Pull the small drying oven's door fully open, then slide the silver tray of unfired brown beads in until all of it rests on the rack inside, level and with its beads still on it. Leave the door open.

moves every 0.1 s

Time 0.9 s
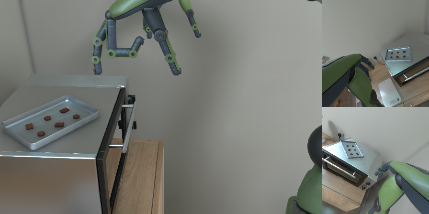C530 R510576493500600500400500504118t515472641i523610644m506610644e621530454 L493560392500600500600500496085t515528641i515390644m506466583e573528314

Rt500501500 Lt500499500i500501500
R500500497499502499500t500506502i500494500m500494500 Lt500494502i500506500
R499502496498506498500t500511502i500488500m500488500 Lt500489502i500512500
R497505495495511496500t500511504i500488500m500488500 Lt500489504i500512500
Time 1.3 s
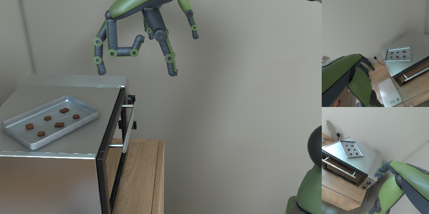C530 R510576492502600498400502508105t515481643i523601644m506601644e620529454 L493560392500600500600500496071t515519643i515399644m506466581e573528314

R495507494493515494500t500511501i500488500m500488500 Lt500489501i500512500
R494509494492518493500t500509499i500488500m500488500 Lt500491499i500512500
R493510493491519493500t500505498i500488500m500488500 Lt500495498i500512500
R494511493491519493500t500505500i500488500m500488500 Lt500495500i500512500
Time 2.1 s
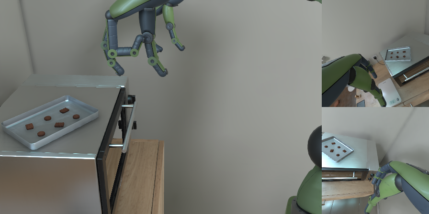C530 R506584487513595473416525548057t515498644i523569644m506570644e610529455 L493560392500600500600500496039t515502644i515431644m506466581e573528314

R495510493491519492500t500511502i500495500m500495500 Lt500490502i500510500
R495511493491519493500t500512502i500496500m500495500 Lt500488502i500505500
R495511493492519493500t500511501 Lt499489501i500503500
R495511493492519493500t500511500i500498500 Lt499490500
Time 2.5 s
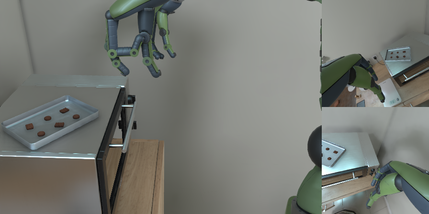C530 R504588484514590460432538563037t515511647i523564644m506563644e605530457 L493560392500600500600500496023t516490646i515438644m506465581e573528314

R495511493491519493500t500501500i500497499m500498499 Lt499489500
R495511493491519493500t500509501i499492497m500496498 Lt499500500i500502500
R495511493491519492500t499504500i500501500m500501500 Lt499498501i500504499m500501498
R496511493491519492500t500507500i500499500m500499500 Lt499497500i500500499m500501500
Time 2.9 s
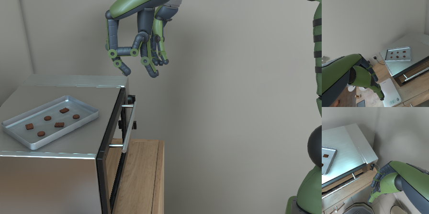C530 R501592481511584447453551572027t515519647i523560643m506562643e599531459 L493560392500600500600500496018t516486647i515441643m506465580e573528314

R496511493491520492500t500513500i499495498m500497499 Lt499496500i500499500
R496511494491520493500t500499500i500502501m500501501 Lt499497500
R496511493491519493500 Lt499496500
R496511493491519493500m500503501
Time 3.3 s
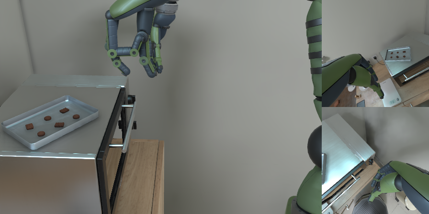C530 R499596479504577436476563574027t515520647i523562644m506562644e595532461 L493560392500600500600500496016t516484647i515439644m506465580e573528314

R496512492491519492500 Lt499496500
R496512493491519492500 Lt499500500
R497511493491519492500 Lt499497500i500504499m501502499
R497511493491519493500 Lt499498500i499500500m500502501
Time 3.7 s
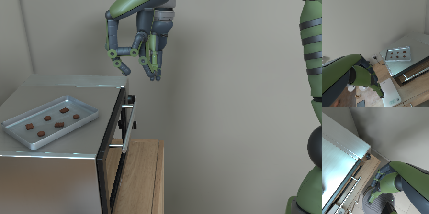C530 R497600476496569428500572569029t515519647i523563644m506563644e591534463 L493560392500600500600500496014t516483647i515441643m506465580e573528314

R497511492492519493500 Lt499499500i500501500m500501500
R497511491491519493500 Lt499497500i501502499m500501498
R497512491491519492500 Lm501500496
R497512492491520492500 Li500502499m501500496
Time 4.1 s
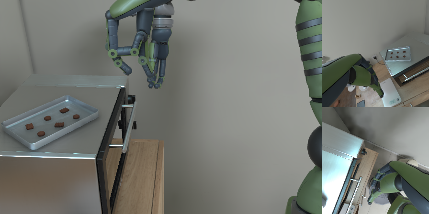C530 R495604473484562423522578558029t515519647i523563644m506563644e588535464 L493560392500600500600500496012t516481647i516443643m506465579e573528314

R497511492491520492500 Lm500500496
R497511492491519493500 Lt498500500i499497501m500502503
R497511491491519493500 Lt499497500i500500501m500502501
R497511491491519493500 Lt499499500i500497501m500502503
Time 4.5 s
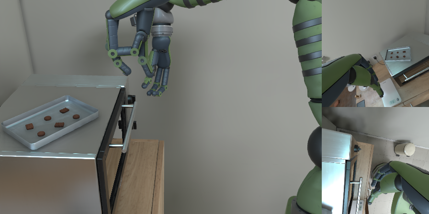C530 R493608470470555422542581541029t515519647i523563644m506563644e586535465 L493560392500600500600500496012t516480647i516441643m506465579e573528314

R497510491491519492500 Lt499497500i500501500m500501500
R497511491491519492500 Lt498499499i499498500m500501501
R497511490491519492500 Lm500501501
R497511490492519493500 Li500498500
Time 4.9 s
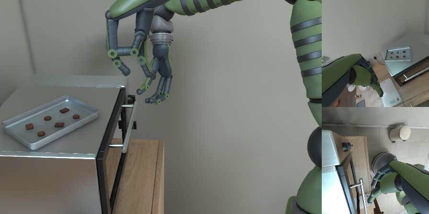C530 R491612467457551425558579520029t515519647i523563644m506563644e585536466 L493560392500600500600500496012t516479647i515439644m506465580e573528314

R497510490492519493500 Lt499500499m500501502
R494512487492517494500
R489515482493515494500
R485517477495510496500
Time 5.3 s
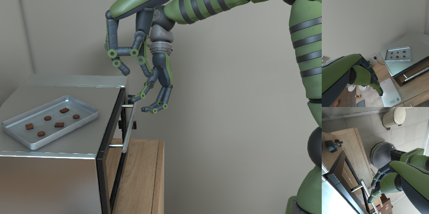C530 R487617463446548430566575500029t515519647i523563644m506563644e584537466 L493560392500600500600500496011t516478647i515439644m506465581e573528314

R483517475
R485514478
R487510483
R492506488
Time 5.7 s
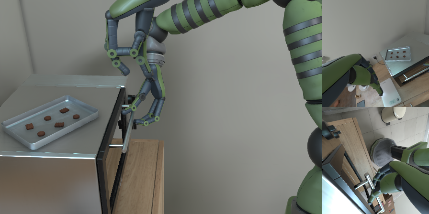C530 R481622456445547431567574498029t515519647i523563644m506563644e579538466 L493560392500600500600500496010t516478647i515439644m506465581e573528314

hold
Lm500501502
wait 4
R501498499 L502499498
R502498498 L502498497t500502498
hold
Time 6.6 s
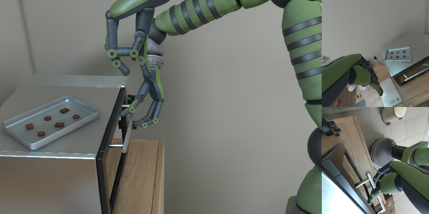C530 R481623455445547431567574498029t515519647i523563644m506563644e579538466 L493560392500600500600500496009t516477647i515439644m506466582e573528314

Lt499503498
hold
hold
Rt500503500i500496500m500497500
Rt500505500i500495500m500495500
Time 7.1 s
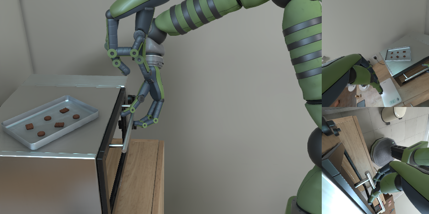C530 R481623455445547431567574498026t515519647i523560644m506561644e579538466 L493560391500600500600500496007t517474646i515439644m506466582e573528314

Rt500499500i500495500m500495500
Rt500499500i500495500m500495500
R501499499i500495500m500495500
Ri500495500m500495500
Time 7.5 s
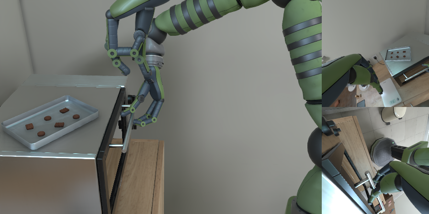C530 R481623455445547431567574498021t515519647i523554644m506555644e579538466 L493560391500600500600500496007t517474646i515439644m506466582e573528314

Ri500494500m500500499
Ri500494500
Ri500494500
Rt500501500i500499499m500499500
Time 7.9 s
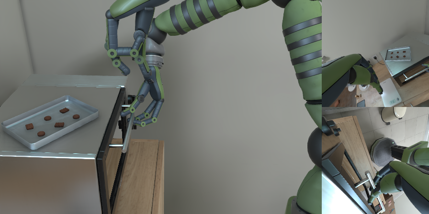C530 R481623455445547431567574498018t515519647i523547644m506556643e579538466 L493560391500600500600500496007t517474646i515439644m506466582e573528314

Rt501512501i499495497m500496499
Rt501523500i497490494m500492497
R502499499t502528499i497487493m500490496
R505500498t502524498m499490495
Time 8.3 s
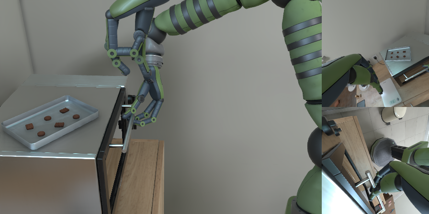C530 R481622455445547431567574498006t514529648i522544642m506556644e579538466 L493560391500600500600500496007t517474646i515439644m506466582e573528314

R509501498500501501500t502523497i497487494m499487495
R515503497500501502500
R522505497500500503500i497489494
R531508496499500504500m500489495
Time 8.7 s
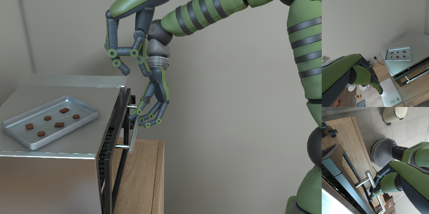C530 R486624455444547431565576499005t513528648i523542642m506555644e582537465 L493560391500600500600500496007t517474646i515439644m506466582e573528314

R534511496499501506500
R538516496499501507500
R541521496500501507500t505521498i496490495m499486494
R544527496500500508500
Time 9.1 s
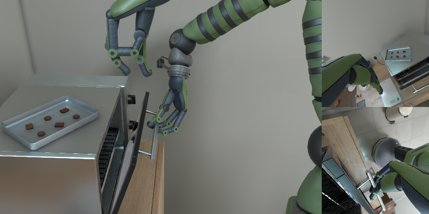C530 R499630454440542432558581498004t512531648i522543642m507556645e593533463 L493560391500600500600500496007t517474646i515439644m506466582e573528314

R545534496500500509500
R545540496500500509500i498488493m499485492
R543546496500500509500
R538551496500500510500t508518498i497488494
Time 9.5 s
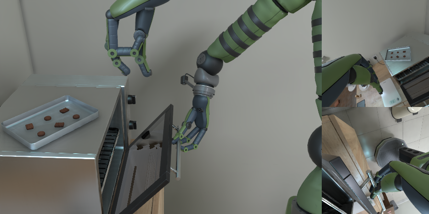C530 R514644454436535432549587499002t511533648i523542641m507556645e599532462 L493560391500600500600500496007t517474646i515439644m506466582e573528314

R532555496500500510500i497490495
R526556497500500509500
R520556497500500509500
R513554498500500508500t510516498m498483491
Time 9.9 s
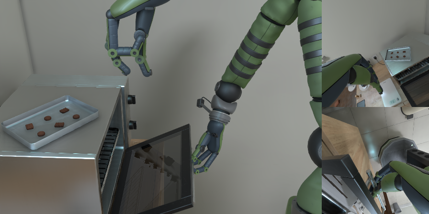C530 R523663453432527432538593499000t511535647i523542642m507557645e592536469 L493560391500600500600500496007t517474646i515439644m506466582e573528314

R508550498500500507500
R503543498500500506500e472532537
R500535498500499505500t511515498
R499528499499499504500
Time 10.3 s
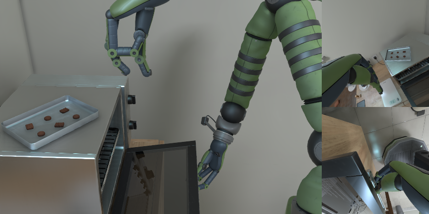C530 R524678453430522433530595500000t511535647i523542642m507557646e582547481 L493560391500600500600500496007t517474646i515439644m506466582e573528314

R498521499499499503500t513515498m498482489
R498515499499499502500
R498510499499499502500
R498505498499499501500
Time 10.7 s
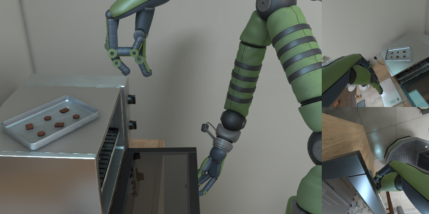C530 R524683453429520433527596500000t511535647i523543642m506558646e578553487 L493560391500600500600500496007t517474646i515439644m506466582e573528314

Rt515515499i496490495m499481489
R499499499
hold
hold
R500499499t509510499i498492496m498487494 L494506504500503500500
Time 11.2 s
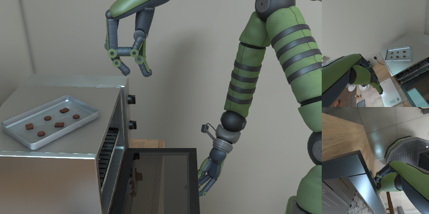C530 R524683453429520433527596500000t511536647i523544643m507558646e578554488 L493560391500600500600500496007t517474646i515439644m506466582e573528314

R500500499t503503500i499498499m499496498 L487513510500507501500
Rt500499500i500501500m500501500 L476523518501512501500
R500501499 L470528523501515501500
R501501499t501498500i500501499m500501499 L466532525501516501500
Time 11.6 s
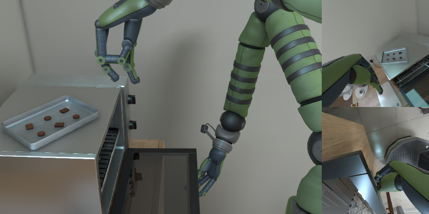C530 R524684453429520432527596499003t510535647i523546643m507560647e577554488 L485567397500600500599500484007t517474646i515439644m506466582e568530317

R502501499t501498500i500502499m500502499 L465533526501517501500
Rt502493501i501508500m500505499 L466533526501517502500
Rt504485500i500516500m499507498 L465533526501517502500
Rt506483499i499517500m499502498 L465533527502517502500
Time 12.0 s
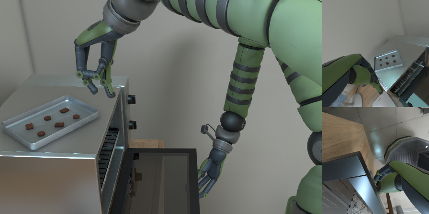C530 R524684453429519432527596499014t511529648i524552643m507564646e577555488 L474577405498600500594502466007t517474646i515439644m506466582e558536322

R501499500t504490499i499509501m499498499 L464533527502517501500
R505498503t501499500i500502501 L465533526502518501500
R510497507t499503500 L465533526501517502500
R516495513i500499500 L465533526501517502500
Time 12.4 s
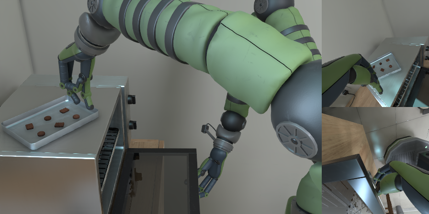C530 R525684454430519432528596499031t515517647i523564644m506563644e578554488 L459591416497600502583503445007t517474646i515439644m506466582e545546329

R521495517 L467531525501516501500
R527498521 L472526520501514501500
R531505521 L480519515501510501500
R536517518 L489510508501506501500
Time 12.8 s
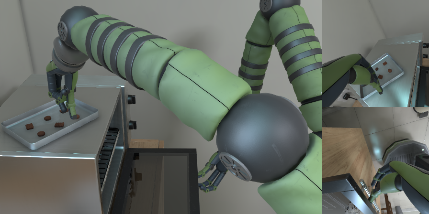C530 R533684462429520432527596499030t514519647i523563644m506563644e582554489 L448601424497600503572504431007t517474646i515439644m506466582e533559336

R537527515
R532528511
R524522507
R514512503
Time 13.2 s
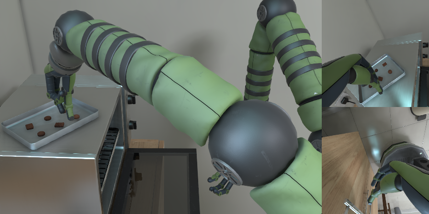C530 R545693467429519432527596499030t514519647i523563644m506563644e583562497 L447602425496600504571505429007t517474646i515439644m506466582e532561337

hold
hold
hold
L502504499
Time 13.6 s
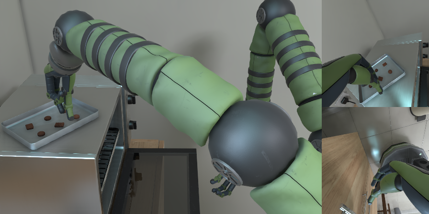C530 R546694467429519432527596499030t514519647i523563644m506563644e583563498 L447602425496600504571505430007t517474646i515439644m506466582e532560336

L502510499
L502518498
R501499499 L502522498
L503521499
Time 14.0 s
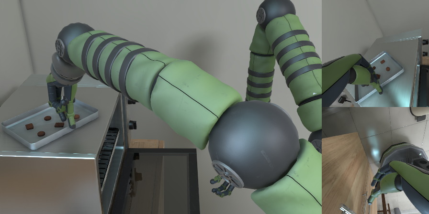C530 R546694467430519432528596499030t514519647i523563644m506563644e583563498 L447607425497600504571505430007t517474646i515439644m506466582e532560335

L502516499
L502508499
L501503498
hold
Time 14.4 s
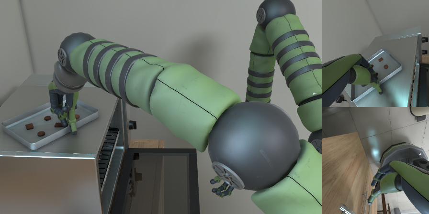C530 R546694467430519432528596499030t514519647i523563644m506563644e583563498 L448612425496600504571505430007t517474646i515439644m506466582e531560334

hold
hold
Lt499497498i500502500
Lt499495498i500504500
Lt499495498i500504500
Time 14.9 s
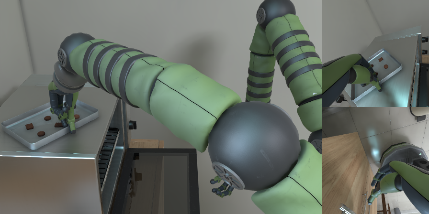C530 R546694467430519432528596499030t514519647i523563644m506563644e583563498 L448612425496600504571505430000t518466646i515441644m506466582e531560334

Lt498500499i500505500
Li500505500
Li500505500
Li499505500
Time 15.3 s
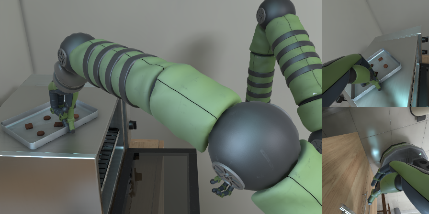C530 R546694467430519432528596499030t514519647i523563644m506563644e583563498 L448612425496600504571505430000t517465646i516446644m506466583e531560334

Li499505500m501500500
Lt498495499i500504498m501500499
Lt499484498i502513494m500500497
Lt500474496i503521489m500500496
Lt501471494i504524487
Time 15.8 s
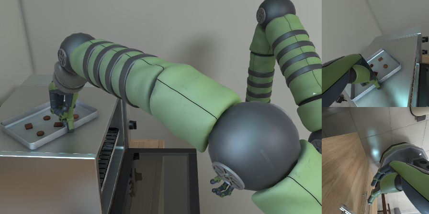C530 R546694467430519432528596499030t514519647i523563644m506563644e583563498 L448612425496600504571505430000t516461646i514449643m507465581e531560334

Lt501471494i505526487m500500496
hold
L501498499501500500500m500500496
L501497498503500502500t501473494i504527486m500500496
L502496498505500505500
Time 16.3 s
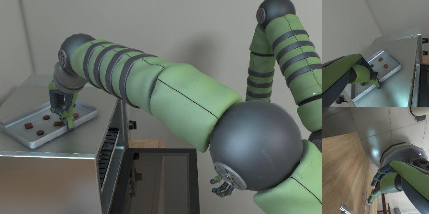C530 R546694467430519432528596499030t514519647i523563644m506563644e583563498 L447611425495600506571508430000t517460645i516448644m506465579e532559333

L503494497508500508500
L504492496510500510500i503526486m500500496
L504487496510500509500
L503482497508500508500
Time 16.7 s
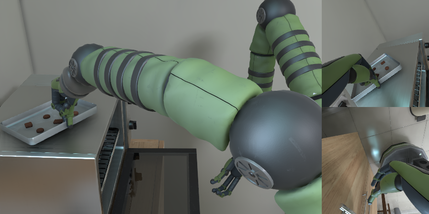C530 R546694467430519432527596499030t514519647i523563644m506563644e583563498 L448609425483597517569523431000t517459645i515449644m506465577e536552326

L502481498505500505500t501474495i504527486m500500496
L502482499
L501488499
Lm500500496
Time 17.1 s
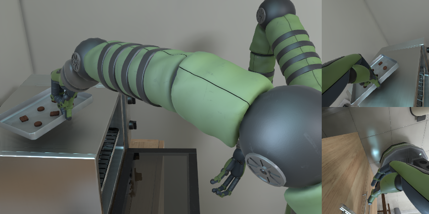C530 R546694467430519432528596499030t514519647i523563644m506563644e583563498 L448603425480596519568527432000t517459645i514449644m506465576e538550324

hold
hold
L508498500501498500500
L517498502501497501500m500500496
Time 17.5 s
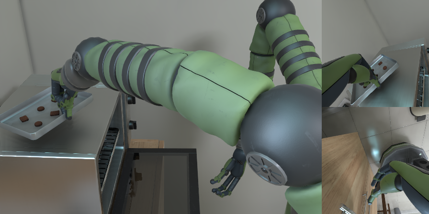C530 R546694467430519432528596499030t514519647i523563644m506563644e583563498 L449603426481596519569527433000t517459645i514449644m506465574e538550325

L529498506500494501500
L539499509499492501500
L550499512499489501500m500500496
L559498514499487501500
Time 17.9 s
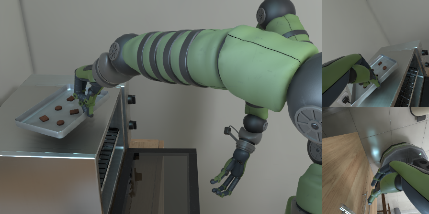C530 R546694467430519432528596499030t514519647i523563644m506563644e583563498 L460604429478596517574527439000t517459645i514449644m506465573e551542330

L565497515500486502500e564477527
L567498515500485502500m500500496
L567498515500485502500
L567498516499485502500
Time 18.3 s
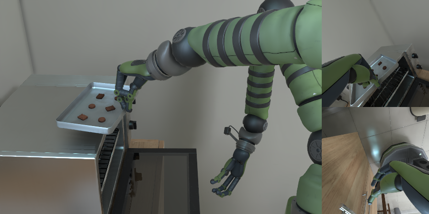C530 R546694467430519432527596499030t514519647i523563644m506563644e583563498 L485603435474596512584529454000t517459645i514449644m506465570e573534339

L568499517499485502500t500474495m501499496
L567503517499485501500
L559516514499487501500
L547530511499489501500
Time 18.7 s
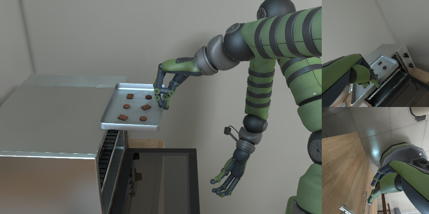C530 R546694467430519432527596499030t514519647i523563644m506563644e583563498 L505605441471596507590530468000t517459645i514449644m507465569e591534347

L530545507
L514553503500497501500
L498555500
L486553500
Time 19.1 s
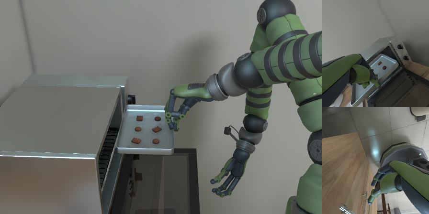C530 R546694467430519432527596499030t514519647i523563644m506563644e583563498 L512623443470595505591530473000t517459645i514449644m507465569e599539357

L473544501500500500500
L463536501
L454526501
L451521501
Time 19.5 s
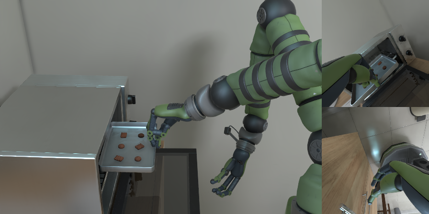C530 R546694467429519432528596499030t514519647i523563644m506563644e583563498 L498638444470595505592530473000t517459645i514449644m507465569e593546366

L450517502
L451516502
L456516501
L464515501
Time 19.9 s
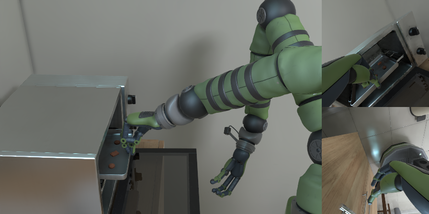C530 R546694467429519432528596499030t514519647i523563644m506563644e583563498 L481644444471596505592529473000t517459645i514449644m507465569e581553372

L477512500
L488508500
L496504500
hold
